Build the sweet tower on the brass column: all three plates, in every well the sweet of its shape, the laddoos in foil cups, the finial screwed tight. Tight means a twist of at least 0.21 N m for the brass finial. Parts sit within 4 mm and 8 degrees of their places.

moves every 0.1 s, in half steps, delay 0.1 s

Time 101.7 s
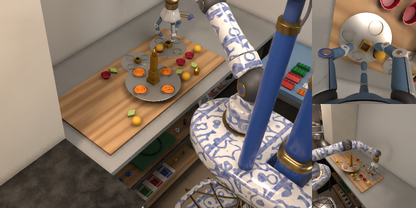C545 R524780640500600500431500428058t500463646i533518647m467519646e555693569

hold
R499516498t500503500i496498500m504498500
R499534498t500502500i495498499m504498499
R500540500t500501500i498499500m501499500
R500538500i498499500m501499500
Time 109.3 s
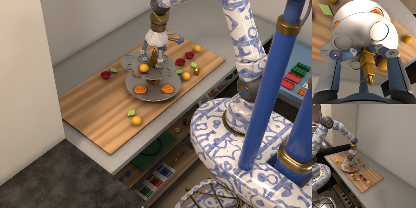C545 R507763570495600492434491425025t500484644i521509646m480509646e558652529

R502520499i466492481
R500508500
hold
Rt500506498
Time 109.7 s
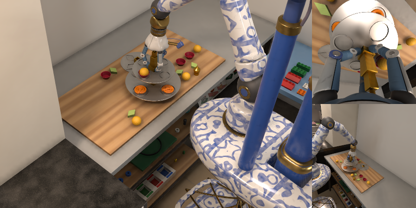C545 R508767570495600492434491425025t500484644i521509646m480510646e557654531

R500502500500500500500
Rt500504498i475490486m522491488
Rt500501499i490498497m509498497
Rt500499500i500501500m500501500
Rt500499500i501501500m499501500
R500504500t500498500i501501500m499501500
Rt500497500i501501500m498501500
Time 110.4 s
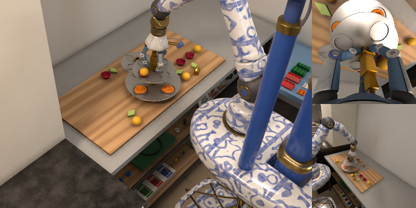C545 R508767570495600492434491425028t500483644i523510647m478510646e557654531

Rt500492501i504504500m495504500
Rt500484502i508508500m491507500
Rt500481503i508509500m490508501
Rt500481504i507508500m492507501
Rt500484503m494506501
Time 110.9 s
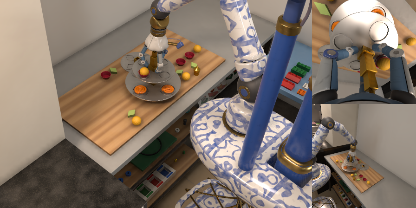C545 R507767570495600492434491425045t500473644i529516646m472515646e557654531

Rt500489503i499500500m499502500
R504504503t500500501i492495498m508496498
Rt500509498i482488494m519489494
Rt500516495i475484489m527484489
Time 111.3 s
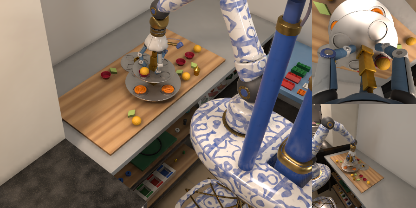C545 R507766569495600493434491425051t500471644i530518646m469518646e557653531

R501500502t500493503i504502502m496502502
R501484502t500486505i508506504m491506504
R506468508t500482505i509508504m489508504
R520470526500502500500t500492502i505504502m494504502
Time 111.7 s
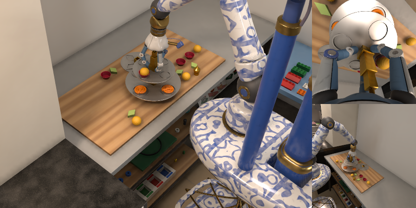C545 R508766570495600492434491425041t500471646i526514646m475514646e557653530

R537480546500504500500t500499500i501501500m499501500
R554494565502510499500t500503499i499499499m501499499e510504515
R563506578503514496500
R564514582503516496500
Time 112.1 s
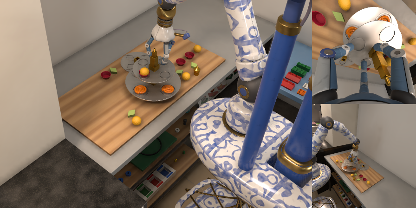C545 R515761579495600493431491428053t500465647i530517647m470517647e561652532

R565518583504518498500
R567520582505518497500
R566522581504520495500
R566524581503520496500
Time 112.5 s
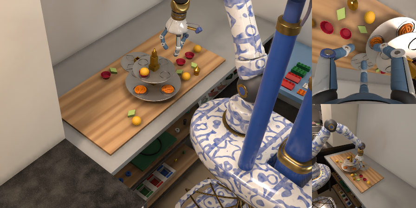C545 R530765597496600496422494438051t500466647i529517646m471517646e562656540

R564524582504520498500
R564526582505518497500
R564528580504518495500
R562528576503516496500
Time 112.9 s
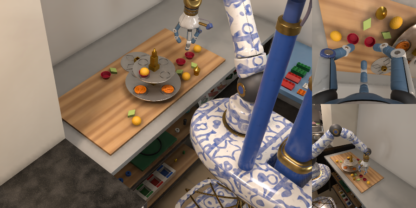C545 R544770615498600498414497450051t500466646i529517646m471517646e565663551

R558530569504514498500
R543528552504510498500
R526522534504506498500
R513512516
